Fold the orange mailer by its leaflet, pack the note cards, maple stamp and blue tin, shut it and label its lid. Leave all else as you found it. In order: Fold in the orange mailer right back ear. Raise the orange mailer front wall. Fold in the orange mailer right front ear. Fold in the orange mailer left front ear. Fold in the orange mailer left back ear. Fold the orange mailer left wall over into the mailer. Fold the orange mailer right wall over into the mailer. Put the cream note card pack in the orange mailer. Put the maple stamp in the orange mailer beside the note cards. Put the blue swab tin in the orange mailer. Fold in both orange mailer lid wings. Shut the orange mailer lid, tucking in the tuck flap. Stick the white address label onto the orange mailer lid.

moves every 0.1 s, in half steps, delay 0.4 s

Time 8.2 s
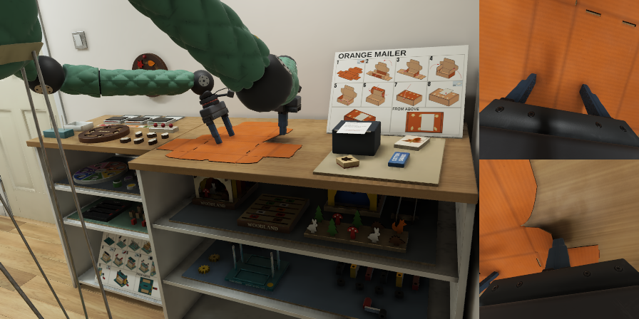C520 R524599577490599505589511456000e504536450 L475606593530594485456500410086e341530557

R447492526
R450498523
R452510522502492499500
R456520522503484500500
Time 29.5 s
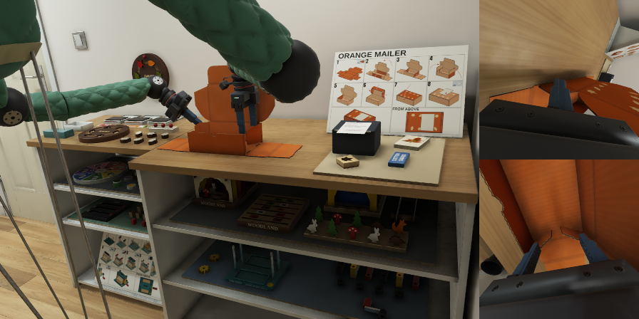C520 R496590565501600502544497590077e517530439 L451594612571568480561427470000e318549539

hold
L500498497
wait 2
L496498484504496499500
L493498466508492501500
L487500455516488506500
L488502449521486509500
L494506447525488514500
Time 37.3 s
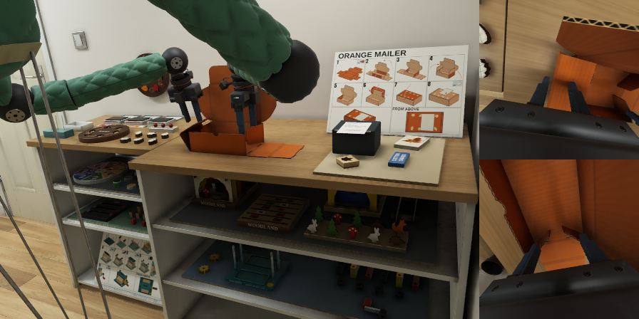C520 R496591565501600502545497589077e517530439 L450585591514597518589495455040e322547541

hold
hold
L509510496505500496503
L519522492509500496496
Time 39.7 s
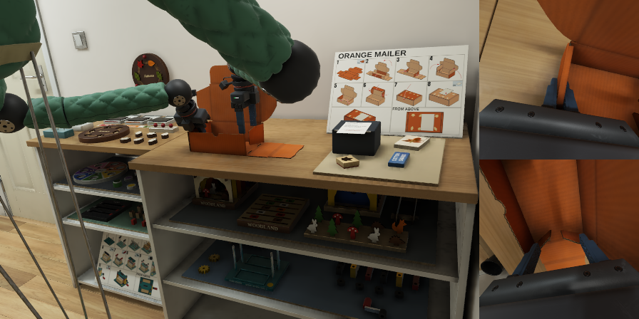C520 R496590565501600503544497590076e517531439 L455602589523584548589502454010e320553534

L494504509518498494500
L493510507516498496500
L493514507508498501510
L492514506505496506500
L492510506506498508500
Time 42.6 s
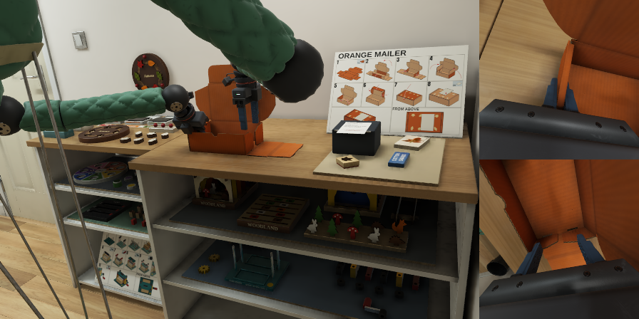C520 R499586563501600502554498584057e518530437 L455603590527580554590500456009e317554532

R537498483500536500500
R534496483500536500491 L497502500
R532496482498536501500 L497506500
R529498486499534498494 L497510500
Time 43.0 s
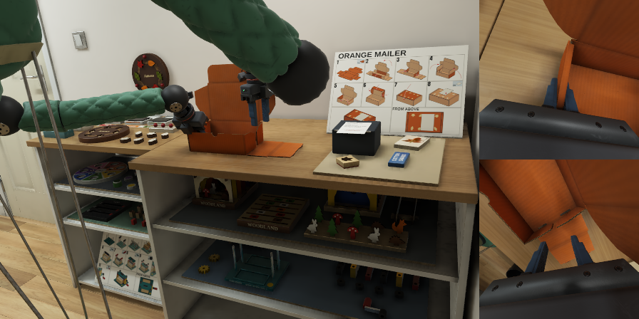C520 R507585559500600501572499569037e519530433 L455602590527579555590500456009e317554531

R526500488499534498500
R526500488500536500495
R523500488500536500500
R522500489500536500496
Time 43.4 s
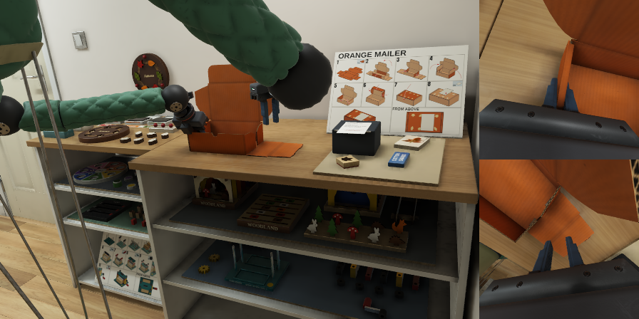C520 R515585556500600500588500547021e520532429 L455603590527580554590500456009e317554532

R519500492500536500500
R517500493500534500497
R516500491499534498500
R516502491499536498500
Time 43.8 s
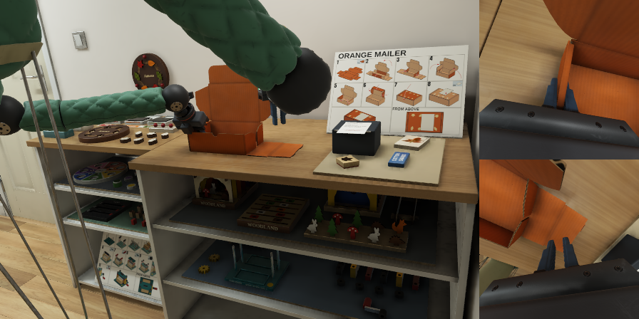C520 R522586553500600500598500518012e518534426 L455603590526580553590500456009e317554532

R515504494500536500500
R517506493500534500492
R519512492500534500500
R522522489502534499500
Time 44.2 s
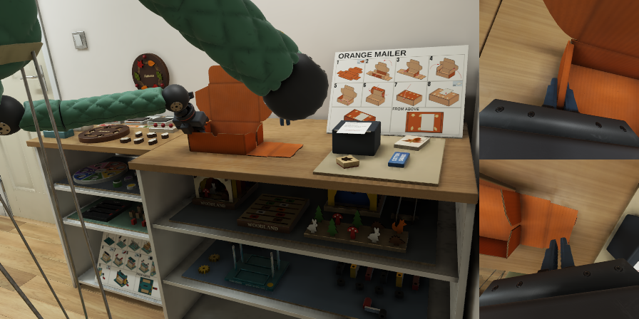C520 R526586551500600500600500491008e516536425 L455603590526580553590500456009e317554532

R527538486502530499500
R530548483499524498500
R522542486499512498500
R516530491500504500500
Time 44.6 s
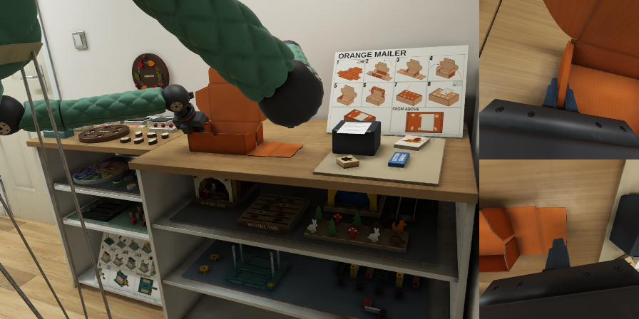C520 R531590550500600500594500466000e514539424 L455603590526580553590500456009e317554532

R508514494
hold
R497496500
hold
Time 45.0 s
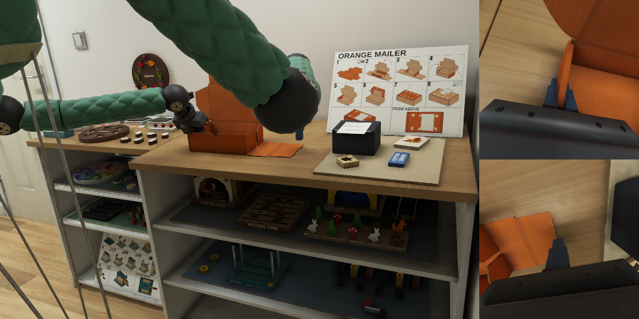C520 R536600547500600500590500455000e512541422 L455603590526580553590500456009e317554532

R498500501
R501510502
R501518502
R501522502502500499500
R500520503
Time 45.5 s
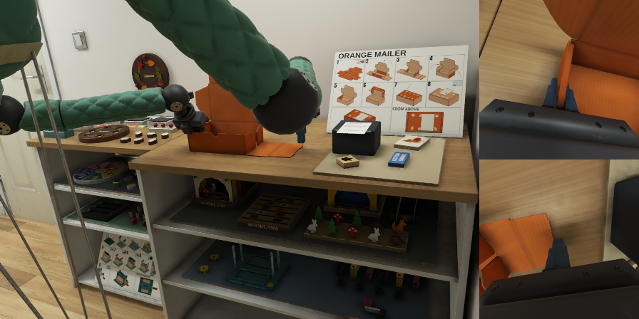C520 R537600547500600500590500455000e512541422 L455603590526580553590500456009e317554532

R498516501
R497512500
R496506501
R494500502
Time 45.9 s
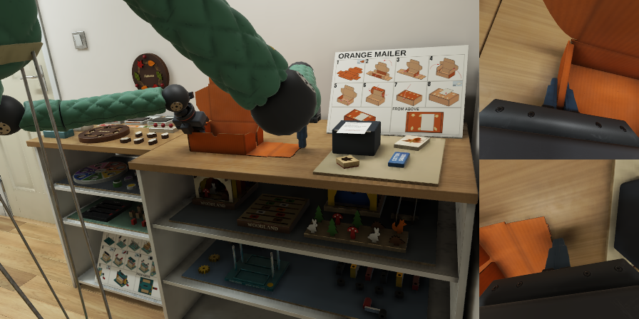C520 R537605547500600500590500456000e511542423 L455603590526580553590500456009e317554532

R490500503
R485500506
R483500507
R485500506
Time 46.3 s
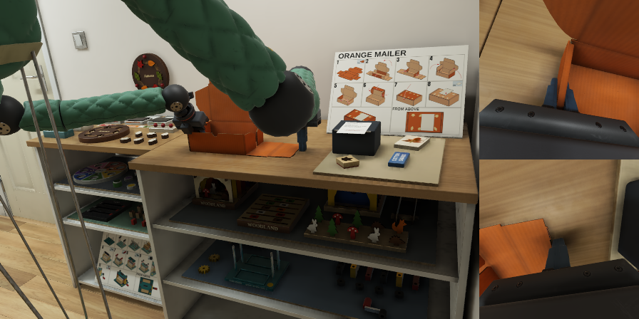C520 R537607547500600500590500455000e510542423 L455603590526580553590500456009e317554532

R488496504
R488490504
R488484504504500509500
R488478504510500520500
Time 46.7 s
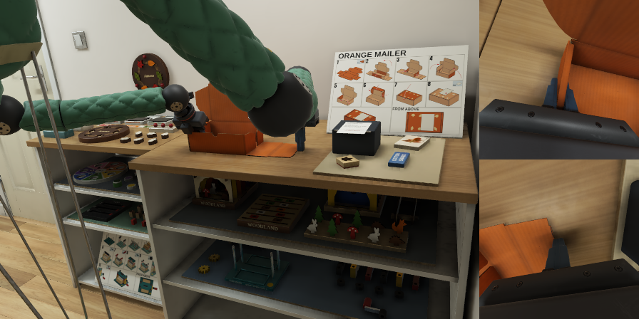C520 R536607548501600500589499455000e510542424 L455603590526580553590500456009e317554532

R485476503515500528500
R485472503518500532500e499502498
R480470507517500534500
R477470509519500536500
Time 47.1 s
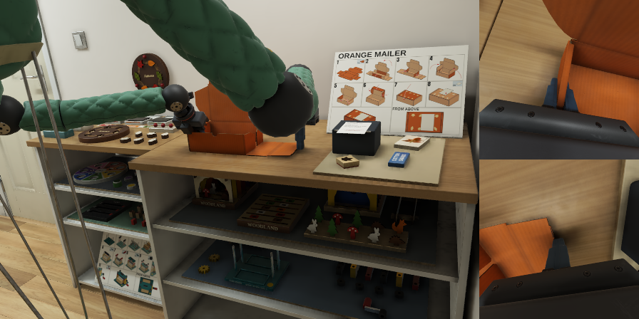C520 R535605549495600503589506455000e510542423 L455603590526580553590500456009e317554532

R469476512517500534500
R463482517516500533500
R455496520515500531500
R452506522513500525500
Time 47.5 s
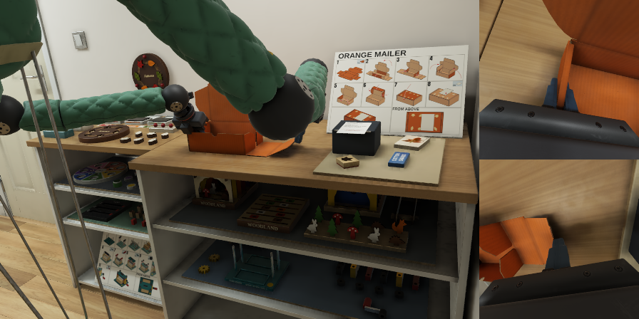C520 R534600549474596513586529457000e510543421 L455603590526580554590500456009e317554532

R454498521504500509500
R458480518497500492500
R457466519492500481500
R460460516488500474500
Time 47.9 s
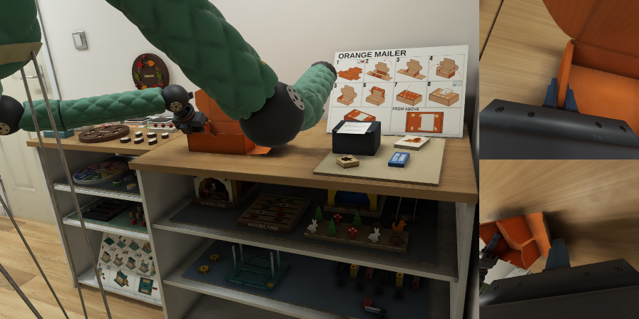C520 R525598554452584525575554463000e504547422 L455603590526580554590500456009e317554532

R461462518489502468500
R462468520493504466500
R466474517497504465500
R468478518501504464510
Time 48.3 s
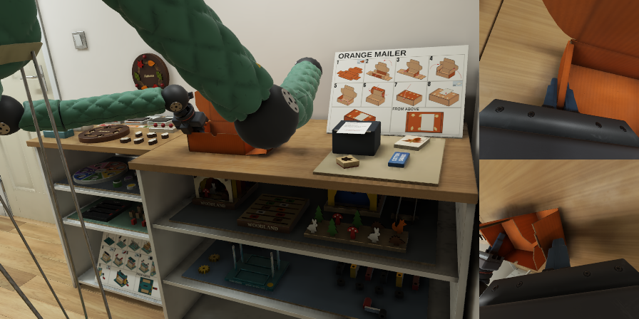C520 R517592558462590520581543460000e504547424 L455603590526580554590500456009e317554532

R470484517506504464500
R472488515507502465540
R475492513511502467500
R478494514515502469540
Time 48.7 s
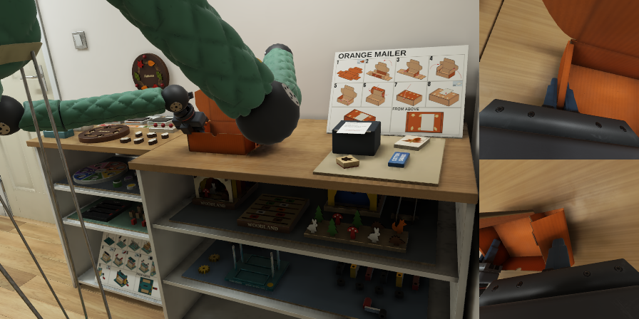C520 R510587561487598518588519456000e504546426 L455603590526580554590500456009e317554532

R479498512521502478528
R479500512525500484500
R487502507516500491500
hold
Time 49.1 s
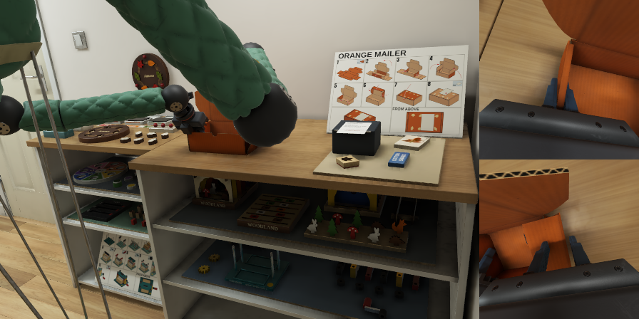C520 R505586565512596526589501455061e503547425 L455603590526580554590500456009e317554532

R499498498
hold
hold
hold
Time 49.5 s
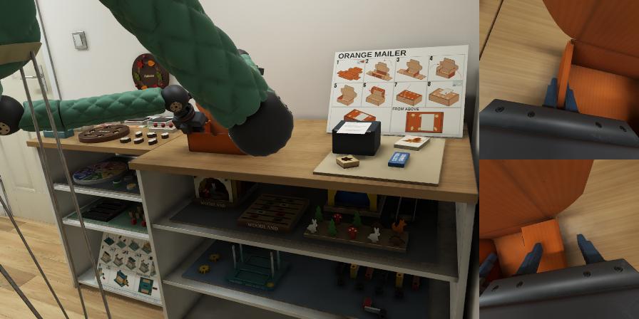C520 R503586567519591536589500455068e501550421 L455603590526580554590500456009e317554532

R488510504505500496503
R480522510511500495496
R479530508506500495500
R485532506501498494484
R489536505498498494500
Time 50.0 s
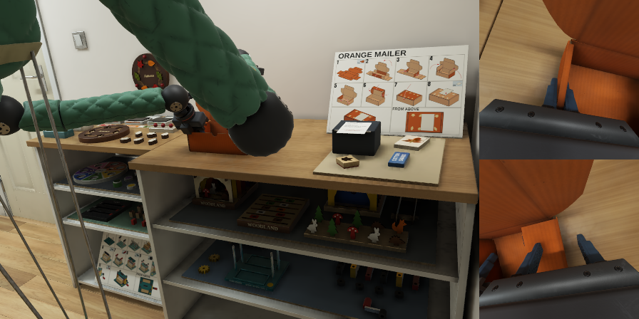C520 R503586566519591536589500455068e501550421 L455603590526580554590500456009e317554532

R492538503496500495493
R497536500e494502512
R502536496500500500490
R506530495
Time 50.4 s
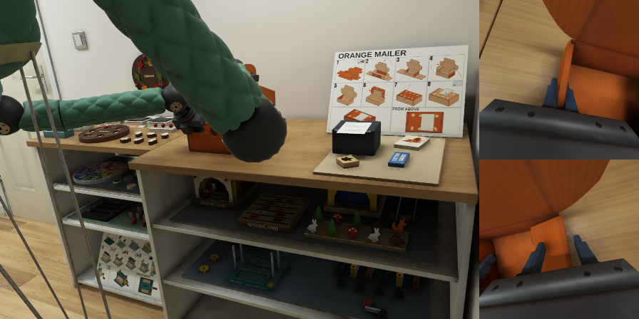C520 R499593568522589540589498455055e497553421 L455603590527580553590500455009e317554532

R505524494500500500487
R510510493500500497500
R508506494502500496490
R513504493505502494490
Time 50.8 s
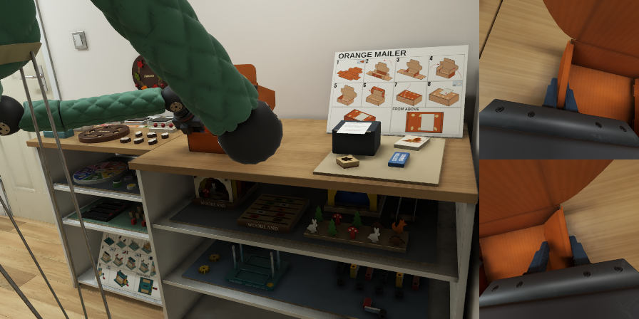C520 R499601568523589540589497455038e496554420 L455603590527580554590500456009e317554532

R515502494506502491490
R514498495507500490490
R509496499509500489492
R506494501
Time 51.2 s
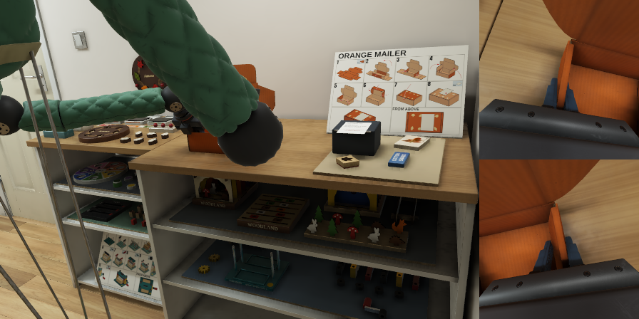C520 R500602568522588542590499456022e496554418 L455603590527580554590500455009e317554532

R502496499503502493500
hold
R500496500
hold
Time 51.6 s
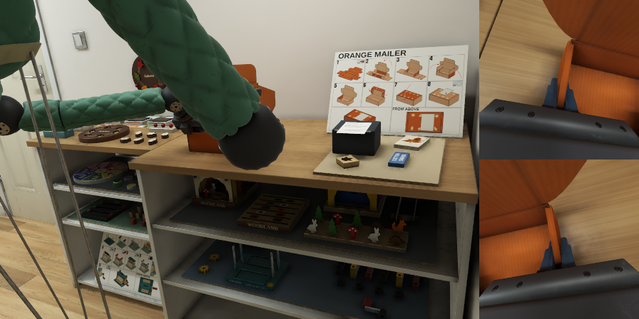C520 R502602567525585547590498456010e497554415 L455603590527580554590500455009e317554532

R501502502509500491500
R502508503516500488500
R503512500513502491500
R502516499505502494510
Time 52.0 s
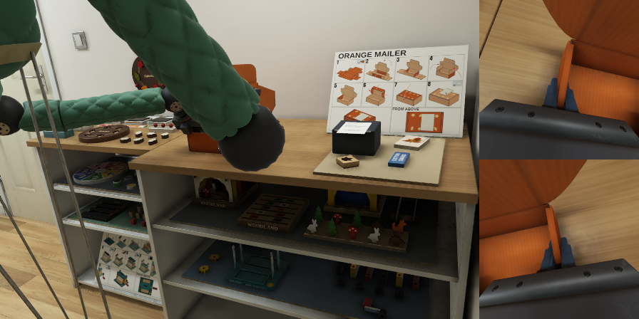C520 R502601567526584547590498455009e496554415 L455603590527580553589500455009e317554532

R502516499499502491500
R503514498495502489500
R502514499496500488500
R502518499497500490500
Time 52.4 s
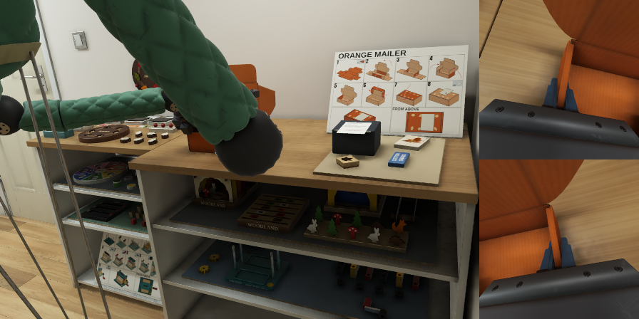C520 R502602568529579554590498456010e495555412 L455603590526580553590500456009e317554532

R502526499
R500534500
R500534500
hold
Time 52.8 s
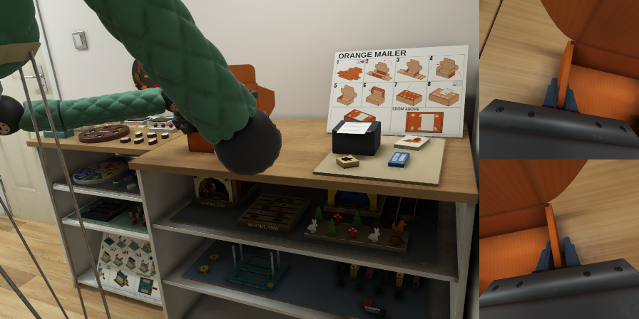C520 R503603567533579551589491456020e495555413 L455603590526580554590500456009e317554532

hold
hold
R499510506513502501500 L503490500503502498514
R496488505516502508508e502502486 L504470499500502500518e505490514
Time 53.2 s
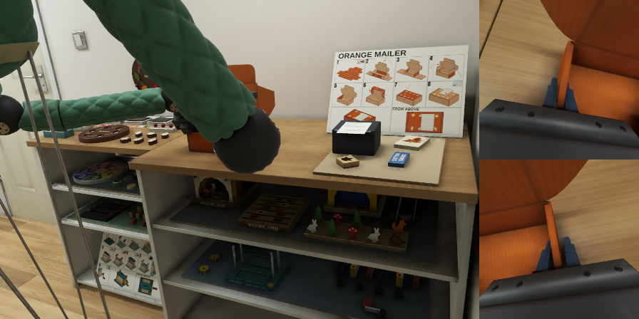C520 R503604567533581549589490456020e495555415 L455603590526580554590500456009e318554532

R496456498507502513500e515490494 L499436486495502504500e501484522
R493424487492502513516e525480514 L486414471489502505503e496482522
R490406475479502512500 L476412470486510505500e484478526
R492416469473502514517 L474426482487520502500e476474532
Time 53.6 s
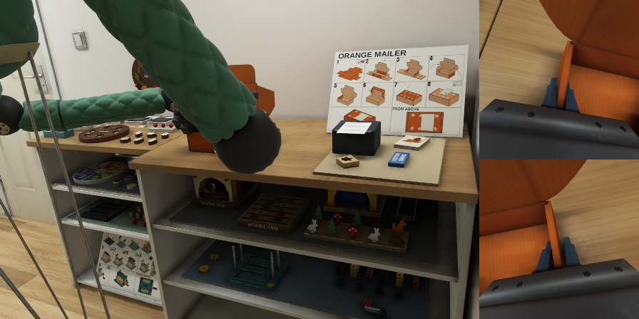C520 R503603567528582550590496456020e496555414 L455601590526581553589500455027e318553533

R510442466470506517500 L476444495490528497500e466470535
R528470460468508518518 L479462505494534495500
R540486456468510518500 L481474511494536495500
R548490453468512518517 L481476511495536494503
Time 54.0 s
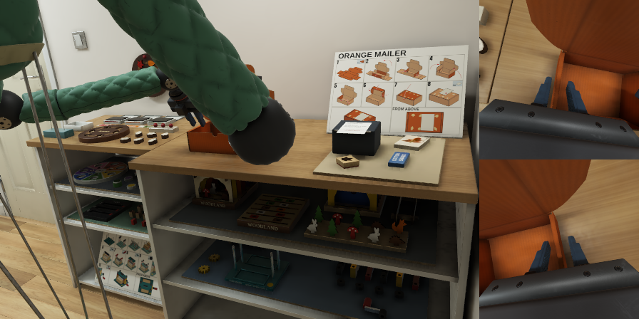C520 R502587563520590539589500454053e502550416 L452584585527586543586499448030e313549538

R558492451471512518500 L481476508497534492500
R573492450473512517504 L479476508495536494500
R586494458479510512500 L479476508495536494500
R594496469489508505500 L480476510495536494500
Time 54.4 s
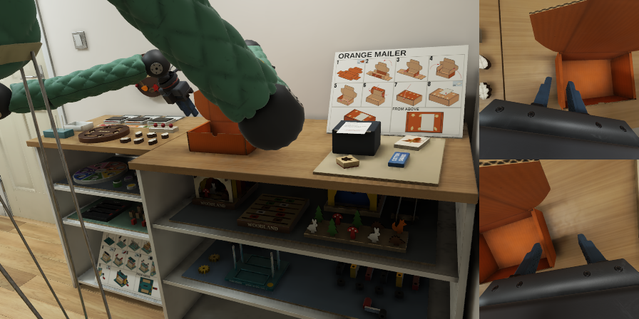C520 R510583554509598516585500448088e507546420 L448578587540586531569493428030e302543545

R600498475496506501500 L480476510494536492500
R602498481498506501500 L479476508494536492500
R605498481500506500500 L479476508495536494500
R605498481502506499500 L479474508497536492503
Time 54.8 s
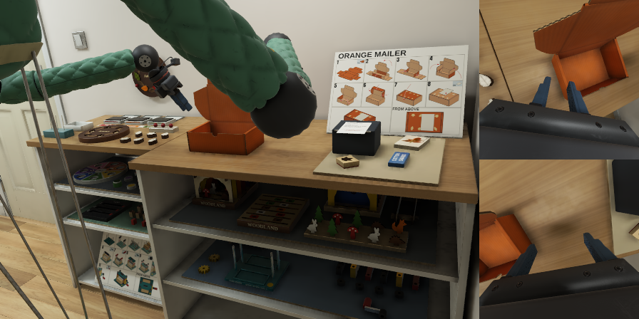C520 R528582546501600501581500441092e513541420 L444573589551585516547488413033e293535551

R602500481502504499500 L476476508495536494500
R602498481499504498500 L476476508495534494500
R603496482499506498500 L477474509495534494500
R599498483502506499500 L477476506495536494500
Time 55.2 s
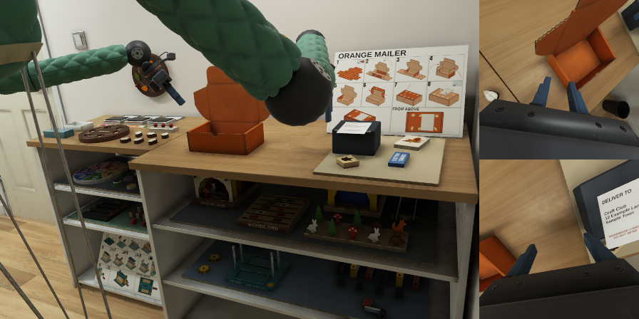C520 R551583542500600500578500438092e519535419 L440568592557582498521483404033e287528556

R600496482502506499500 L477478506497534492500
R602498481 L482480506498528494500
R602496481499504498500 L487486502498516497500
R602496481499506498500
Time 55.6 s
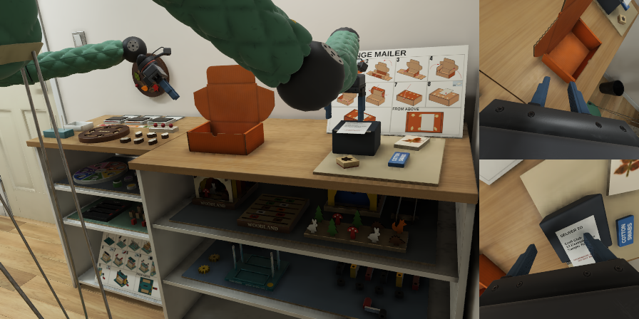C520 R574583538500600500576500435092e524529420 L435563594558579480494479402036e284522559

R599496483502506499500
R599498480502506499500
R584514484500504497500
R568530488500504497500
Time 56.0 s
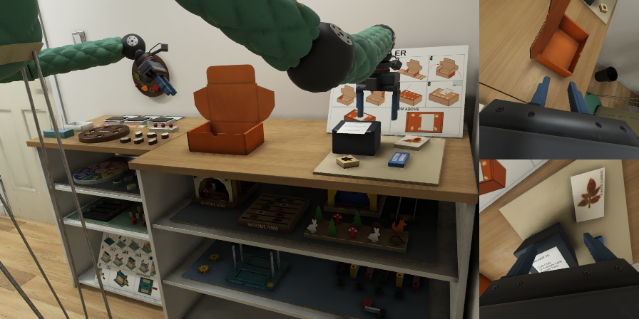C520 R596583534500600500574500432092e529522426 L433560595557577471481478404036e284521561

R537536493
R506530498
R493518497
R493502497
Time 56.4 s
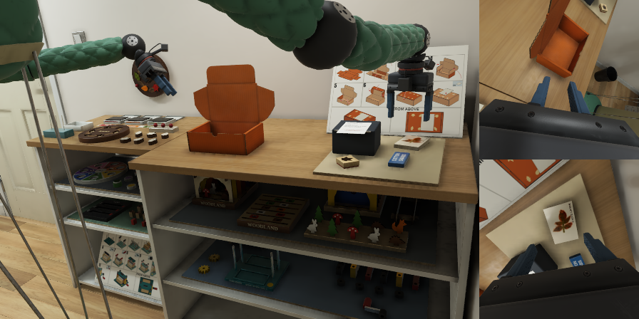C520 R616587531500600500571501430092e532513437 L433561594557577471481478404036e284521560

R496496498
hold
hold
hold
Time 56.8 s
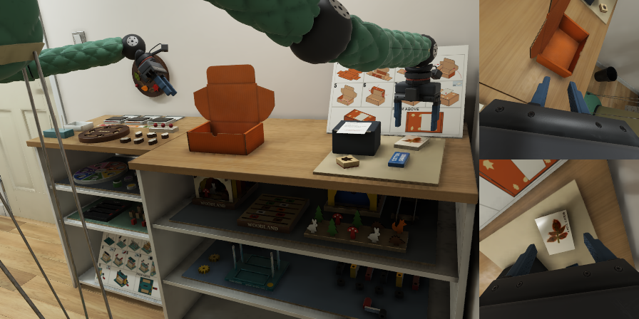C520 R618592531500600500571500429092e531513439 L433561595557577471481478404036e284521560

hold
L497498500
L496498501
hold
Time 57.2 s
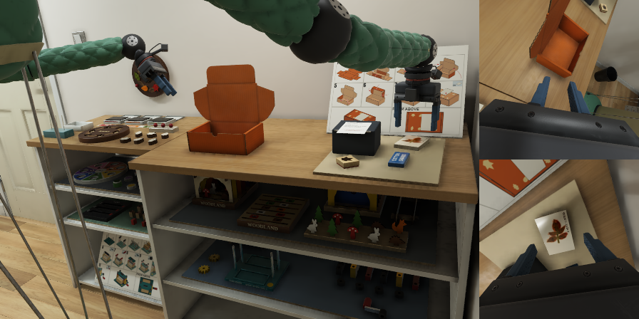C520 R618592531500600500571500430092e531513439 L433561594557577471481478404036e284521560

hold
hold
R493508500500496500500
R491522501498494501500
R490536503498494501500
